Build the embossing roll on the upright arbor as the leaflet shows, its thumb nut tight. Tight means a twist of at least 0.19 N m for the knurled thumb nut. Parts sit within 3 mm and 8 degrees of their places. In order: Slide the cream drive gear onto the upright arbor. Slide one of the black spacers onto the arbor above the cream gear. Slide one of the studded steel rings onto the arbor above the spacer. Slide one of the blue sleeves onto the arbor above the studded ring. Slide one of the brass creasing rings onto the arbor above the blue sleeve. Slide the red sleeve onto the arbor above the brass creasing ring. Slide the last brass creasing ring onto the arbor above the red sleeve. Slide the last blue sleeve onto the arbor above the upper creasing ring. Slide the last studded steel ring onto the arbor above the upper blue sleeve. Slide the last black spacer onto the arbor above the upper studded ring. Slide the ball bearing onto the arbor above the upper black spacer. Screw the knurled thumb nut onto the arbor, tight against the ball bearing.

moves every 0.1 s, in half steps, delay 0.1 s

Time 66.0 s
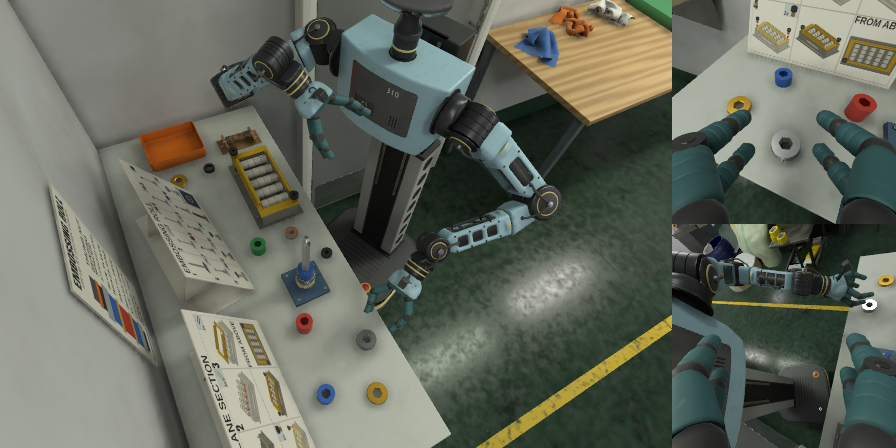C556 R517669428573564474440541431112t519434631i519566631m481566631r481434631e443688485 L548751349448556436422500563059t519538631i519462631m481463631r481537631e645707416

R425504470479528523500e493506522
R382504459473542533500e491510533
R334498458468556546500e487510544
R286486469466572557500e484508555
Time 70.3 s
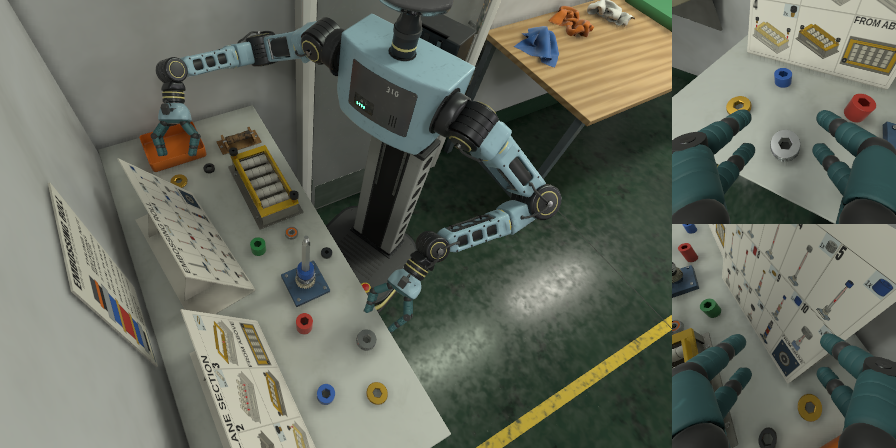C556 R400733462508571430401501489070t519457631i519543631m481543631r481458631e455702548 L548750349448556435422500563059t519538631i519462631m481463631r481537631e645707415

R467610534511470504500
R468612532511472504500
R471612527511476504500
R476608522512478506500
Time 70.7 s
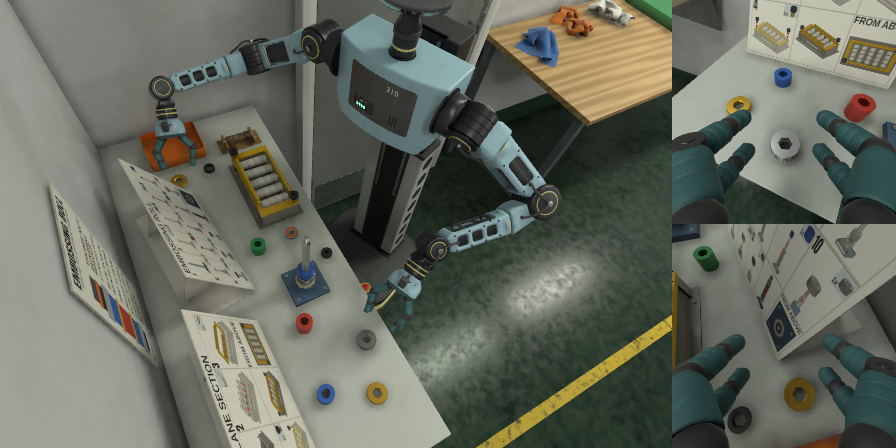C556 R394753468520575437404501471070t519457631i519543631m481543631r481457631e451704538 L548750349448556435422500563059t519538631i519462631m481463631r481537631e645707415

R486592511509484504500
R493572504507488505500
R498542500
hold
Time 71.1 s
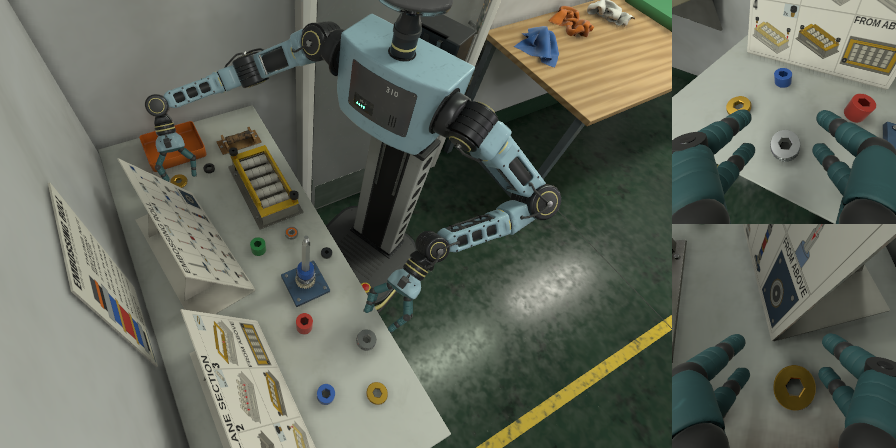C556 R392768469524578442407501462070t519457631i519543631m481543631r481457631e448707528 L548750349448556435422500563059t519538631i519462631m481463631r481537631e645707416

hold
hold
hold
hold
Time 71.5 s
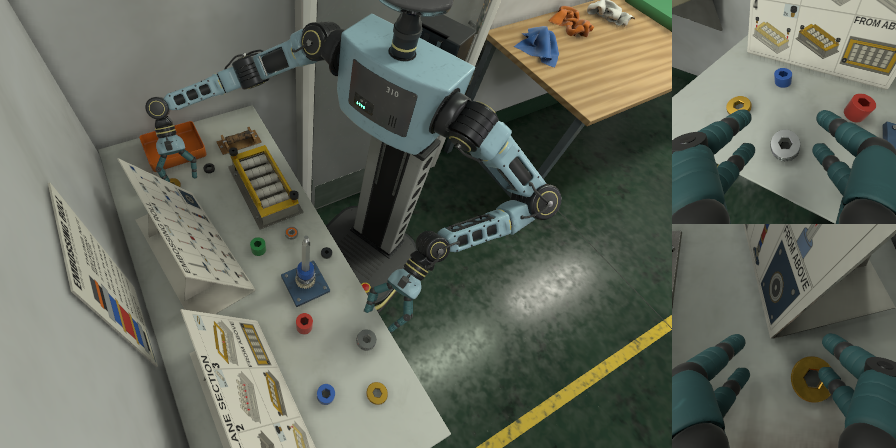C556 R392768469523579443407500462070t519457631i519543631m481543631r481457631e448707528 L548750349448556435422500563059t519538631i519462631m481463631r481537631e645707416

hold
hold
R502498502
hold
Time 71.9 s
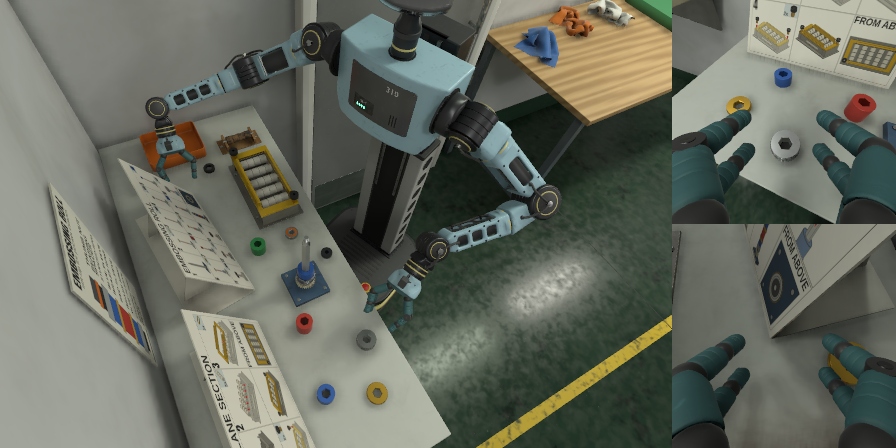C556 R392768469523579443407500462070t519457631i519543631m481543631r481457631e448707528 L548750349448556435422500563059t519538631i519462631m481463631r481537631e645707416

R496496501500502500500
R485492497500508500500
R474488494500518500500
R465486492500526500500
R458486489500532500500
